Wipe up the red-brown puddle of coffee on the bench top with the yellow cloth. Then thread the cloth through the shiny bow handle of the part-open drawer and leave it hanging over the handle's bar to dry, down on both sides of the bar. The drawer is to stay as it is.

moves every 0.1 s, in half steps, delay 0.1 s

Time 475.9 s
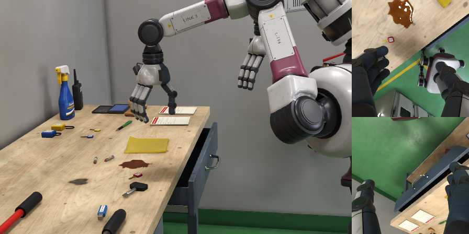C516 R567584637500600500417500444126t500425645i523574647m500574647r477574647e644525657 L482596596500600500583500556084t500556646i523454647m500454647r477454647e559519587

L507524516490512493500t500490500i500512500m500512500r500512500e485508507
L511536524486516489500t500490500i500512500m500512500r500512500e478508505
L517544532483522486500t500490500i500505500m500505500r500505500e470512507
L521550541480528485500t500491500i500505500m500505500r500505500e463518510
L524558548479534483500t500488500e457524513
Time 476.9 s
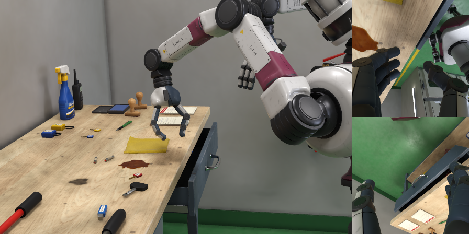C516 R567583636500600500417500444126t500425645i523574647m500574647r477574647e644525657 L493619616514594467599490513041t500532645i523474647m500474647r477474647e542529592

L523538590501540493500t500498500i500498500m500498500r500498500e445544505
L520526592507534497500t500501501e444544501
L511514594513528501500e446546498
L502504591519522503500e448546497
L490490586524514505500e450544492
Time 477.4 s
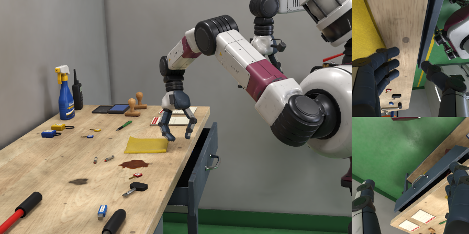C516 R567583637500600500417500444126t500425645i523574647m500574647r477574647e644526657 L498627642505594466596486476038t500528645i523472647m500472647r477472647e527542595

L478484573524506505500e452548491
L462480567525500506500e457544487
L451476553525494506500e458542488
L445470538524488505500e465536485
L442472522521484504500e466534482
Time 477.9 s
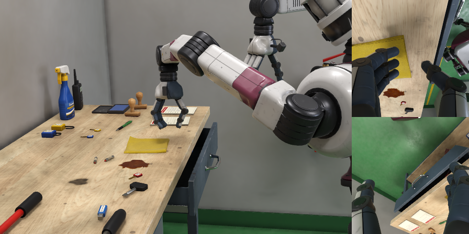C516 R567584637500600500417500444126t500425645i523574647m500574647r477574647e644525657 L491623659500599485596496472039t500529645i523472647m500472647r477472647e515554593

L440480512518482505500e468530483
L441484505515480504500e476526485
L449488499512482503500e479522488
L458492495510486502500e482514490
L469496494505490502500e488512492
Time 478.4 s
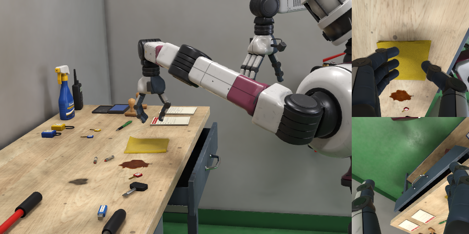C516 R567583636500600500417500444126t500425645i523574647m500574647r477574647e644525657 L475617662498600501599502489039t500529645i523472647m500472647r477472647e508562589

L480496496503494501500
hold
hold
hold
hold
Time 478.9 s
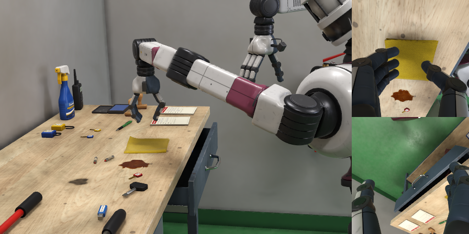C516 R567583636500600500417500444126t500425645i523574647m500574647r477574647e644525657 L472616662498600503600502493039t500529645i523472647m500472647r477472647e506563588

L500514489
L496528476499500498500
L492542462497500497500
L492552458497500497500
L495554465497498497500
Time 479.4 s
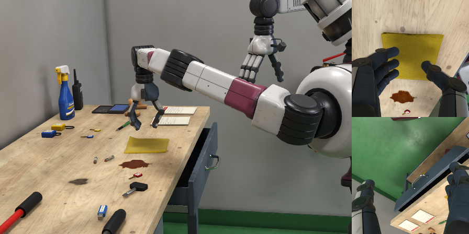C516 R567583636500600500417500444126t500425645i523574647m500574647r477574647e644525657 L471623656499600501600501493039t500529645i523472647m500472647r477472647e502563583

L497550473
L500542485499500498500
L499534494
L500522500
L500514500
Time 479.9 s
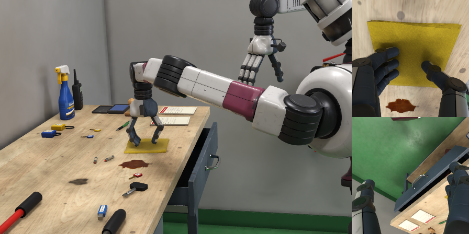C516 R567583636500600500417500444126t500425645i523574647m500574647r477574647e644525657 L470635651500600500600500494039t500529645i523472647m500472647r477472647e498566577

hold
hold
hold
L500508500t500501500
L500510500
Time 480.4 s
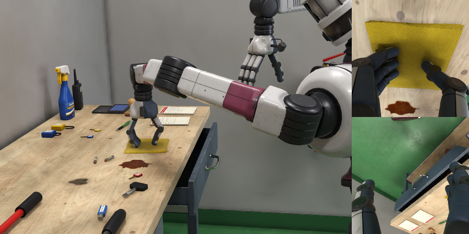C516 R567583636500600500417500444126t500425645i523574647m500574647r477574647e644525657 L470635651500600500600500494039t500529645i523472646m500472646r477472646e498567577

L500510500
hold
hold
R505520506502498505500t500504500i500496500m500496500r500496500 L503510472e483500466
R513544514506494513500t500512500i500488500m500488500r500488500 L505508443e470490433
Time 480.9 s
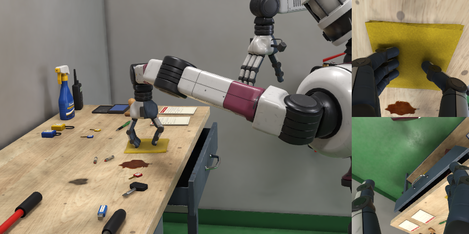C516 R567584636499600500417500444126t500425645i523574647m500574647r477574647e644525657 L470636651500600500600500494039t500529645i523472646m500472646r477472646e498567577

R522568521507492521500 L507508422i500500501m500500501r500500501e467486416
R528586527509490525500t500510499i500490499m500490499r500490499 L506508421t500502501e472488414
R531598530510486526500t500507499i500489499m500489499r500489499 L503508424
R533600529510486528500t500506500i500489500m500489500r500489500e558528537 L499508426
R533600529511488530500t500506500i500488500m500488500r500488500e558532537 L497508431
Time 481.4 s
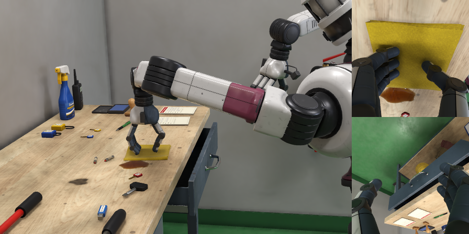C516 R574605643479597507424489436099t500439645i523556646m500556646r477556646e656529665 L471636633499600501600501493039t500530645i523473647m500473647r477473647e490563558

R534602531511488530500t500507500i500488500m500488500r500488500e550540537 L499510439m500499500
R532602532510486528500t500508500i500495500m500495500r500495500e542544536 L504510456i500499500
R528598529511486530500t500509499i500496500m500496500r500496500e539560542 L511508471t500501500
R522594530511486530500t500510499i500498500m500498500r500498500e538584551 L505508478r500499500e498502490
R513588529512486532500t500501500e542608555 L495508480t500501500m500499500r500499500e497504484
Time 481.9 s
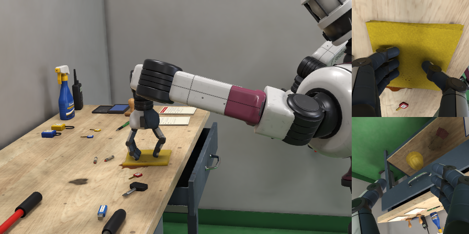C516 R581632651452587513437476426078t500449645i523544646m500544646r477544646e670541675 L472636621500600501600501493039t500529645i523473647m500473647r477473647e488563545

R507582530514486531500t500509500i500492500m500492500r500492500e547624551 L486508478
R500576529514486531500t500504500i500499500m500499500r500499500e554630542 L478508479i500499500
R498560525512488527500t500507500i500497500m500497500r500497500e547606523 L477508482m500498500
R499544518509492520500t500501500i500503500m500503500r500503500e540582511 L479508483i500498500r500497501
R497536512507494516500e539582504 L483508486m500497501
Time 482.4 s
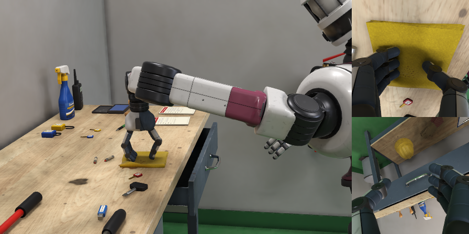C516 R583651657430571514454470417066t500456645i523540647m500540647r477540647e682571686 L469636617500600501600500493040t500530645i523473646m500473646r477473646e487564541

R494536511505494515500e564620495 L483508488t500499500
R497534512505494515500e581650479 L484508490i500498501
R501534517507494515500e584650462 L486508489r500496501
R501534517507494515500e574634449 L488508488i500498501m500497501
R500534515507494515500e564616443 L489508490
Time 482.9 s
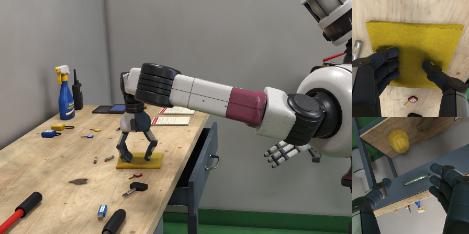C516 R582660660421560512463469413068t500456645i523542647m500542647r477542647e698602683 L465636615500600501600500493040t500530645i523473646m500473646r477473646e487564539

R501534517507494516500e554600439 L489508490t500499500i500497501m500497501r500496501
R499542518508494518500e548596430 L492508488m500497501r500496501
R498552521507492521500e540590427 L495508485
R500556520508492523500e530572436 L500508485r500496501
R501550517507492521500e520552452 L508510488
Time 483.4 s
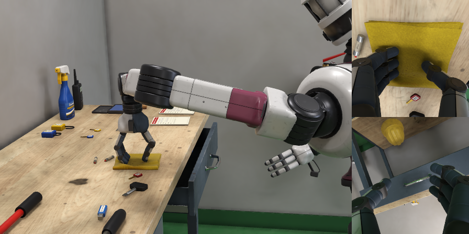C516 R582670665412547510474470408068t500456645i523542647m500542647r477542647e711628666 L464635612500600501600500493040t500529645i523471647m500472647r477472647e487564537

R499538512507494516500 L517510488i500499500
R499522507504498509500 L526510489r500499500
L527510492i500501500m500501500r500502500
L528510498i500502500m500503500
L524510505t500499500i500502499m500502499r500502499
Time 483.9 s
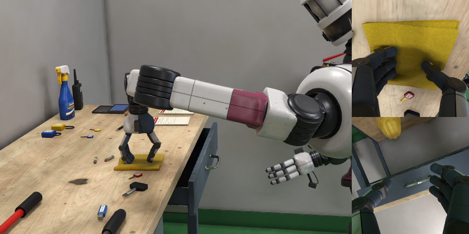C516 R582677667408537509480472406068t500456645i523542647m500542647r477542647e713636659 L469635611499600501600501493043t500528645i523469647m500468647r477467647e487564534

L516508510t500495499i500504499m500504499r500504499
R500500500 L507508515t500494499i500504499m500505499r500504499
L495508518
L488508521t500498500r500503500
L478508523i500501500m500502500
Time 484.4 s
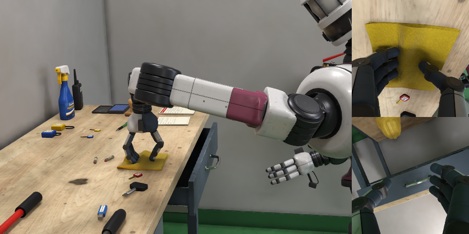C516 R582677667408537509480472406068t500456645i523542647m500542647r477542647e713636659 L471636613499600500600501494033t500523644i523474646m500472646r477471646e487563536

L474506525
L472506526i500500501
L476506524t500500501
L481506522
L489506518e498512521
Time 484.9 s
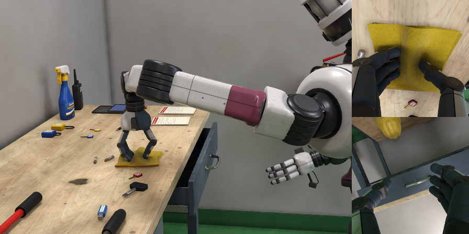C516 R582677667408537509480472406068t500456645i523542647m500542647r477542647e713636659 L465636620500600500600500494031t500524645i523476646m500475646r477474646e488563544

L500508515m500499501e499508513
L510508513r500499501e501500508
L519508509e502496504
L527508506e500498500
L529508500i500501500e499502492
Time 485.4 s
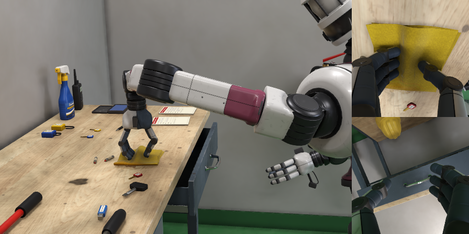C516 R582677667408538509480472406068t500456645i523542647m500542647r477542647e713636659 L467636622499600500600501494032t500523645i523474646m500473646r477472647e488563547

L529508496
L522508490
L514508487
L504508485
L494508481
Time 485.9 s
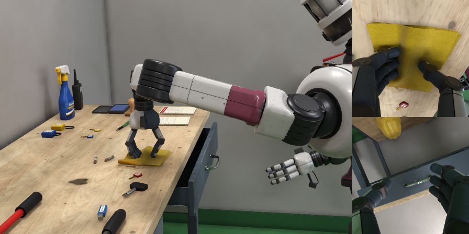C516 R582677667408537509480472406068t500456645i523542647m500542647r477542647e713636659 L472636621499600501600501493032t500523645i523475646m500473647r477471647e488563544

L483508477
L476508476m500501500
L470508476
L468508477
L472508477
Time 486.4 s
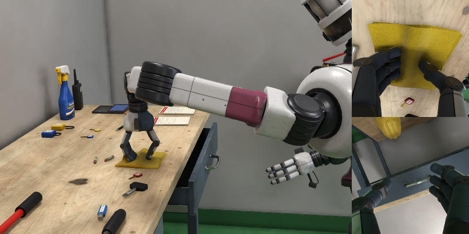C516 R582677667408537509480472406068t500456645i523542647m500542647r477542647e713636659 L468636617500600501600500493030t500524645i523476646m500476646r477475646e487564540

L478508479t500499500
L487508480
L496508482
L508508483
L518508487
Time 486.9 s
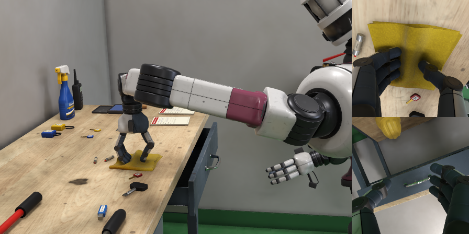C516 R582677667408537509480472406068t500456645i523542647m500542647r477542647e713636659 L464636612500600501600500493030t500523645i523476646m500475646r477474646e487564537

L526508490
L525508493r500501500
L516508497
hold
hold
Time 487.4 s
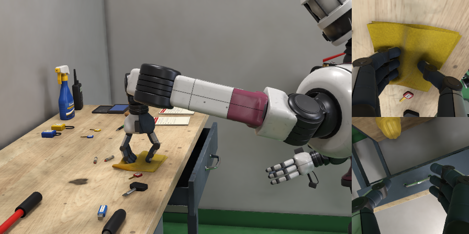C516 R582677667408537509480472406068t500456645i523542647m500542647r477542647e713636659 L469636610499600500600501493031t500522645i523475646m500473646r477471647e487564534

hold
L512508501e497510499
L518508505
L518508510
L508508514
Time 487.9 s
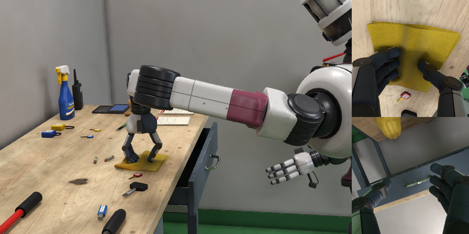C516 R582677667408538509480472406068t500456645i523542647m500542647r477542647e713636659 L471636611499600500600501494031t500522645i523475646m500473646r477471647e487564534

L497508519
L488508521
L480508524
L474508525
L471508524
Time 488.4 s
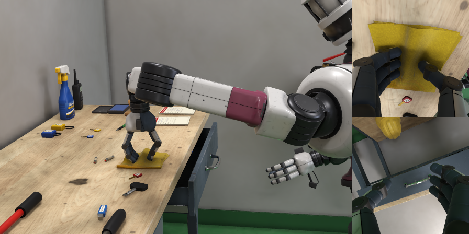C516 R582677667408537509480472406068t500456645i523542647m500542647r477542647e713636659 L469636616500600500600500494029t500523645i523476646m500476646r477475646e487564539

L473508523
L479508522
L488508521
L498508516
L507508515
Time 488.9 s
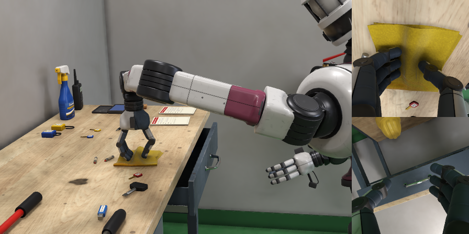C516 R582677667408537509480472406068t500456645i523542647m500542647r477542647e713636659 L465636621500600500600500494029t500523645i523477646m500476646r477475646e488564546

L518508510
L525508506
L529508500
L529508496e497506488
L523508492r500502500
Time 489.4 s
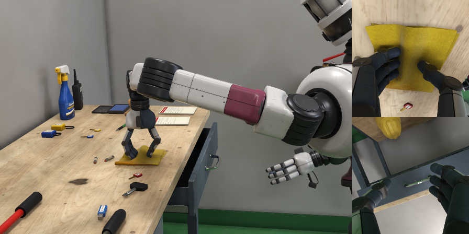C516 R582677667408537509480472406068t500456645i523542647m500542647r477542647e713636659 L470636622499600500600501494030t500522645i523475646m500474646r477472646e488562547

L515508489i500501500
L507508486
L496508482
L486508478
L476508476
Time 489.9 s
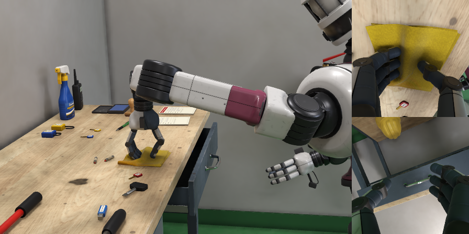C516 R582677667408537509480471406068t500456645i523542647m500542647r477542647e713636659 L471636619500600501600501493029t500522645i523476646m500475646r477474646e488563543

L470508476
L468508477
L472508477
L477508478
L487508480
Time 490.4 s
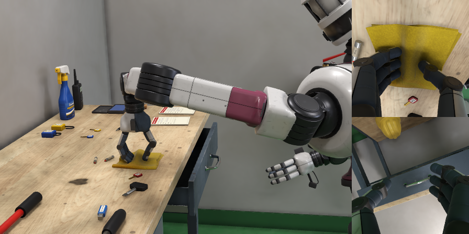C516 R582677667408537509480472406068t500456645i523542647m500542647r477542647e713636659 L466636615500600501600500493029t500523645i523477646m500476646r477476646e487564539

L494508481
L506508484
L516508486
L524508489
L527508492
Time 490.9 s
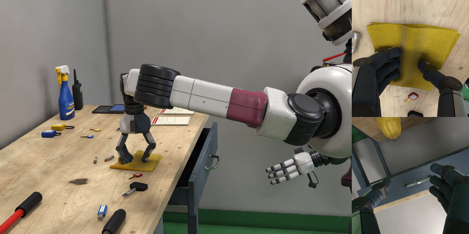C516 R582677667408537509480472406068t500456645i523542647m500542647r477542647e713636659 L466636611500600501600500493030t500522645i523476646m500474646r477473646e487564535

L528508498
L524508505e498506501
L518508510
L508508514
L499508518
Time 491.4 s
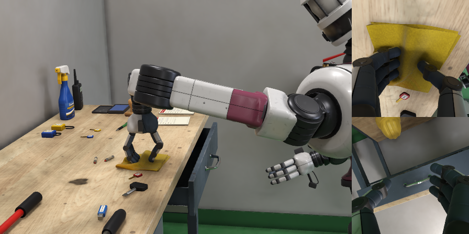C516 R582677667408538509480472406068t500456645i523542647m500542647r477542647e713636659 L471636612499600500600501493030t500522645i523475646m500474646r477472646e487564534

L488508521
L479508522
L474508525
L472508526
L474508525
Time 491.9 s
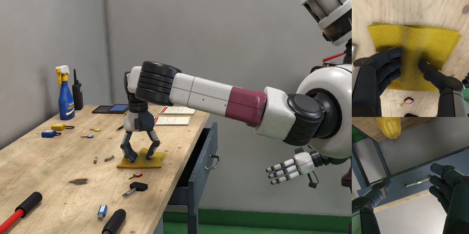C516 R582677667408537509480472406068t500456645i523542647m500542647r477542647e713636659 L468636617500600500600500493029t500523645i523477646m500476646r477476646e487563541

L479508522
L487508519
L497508517
L506508517
L509508529
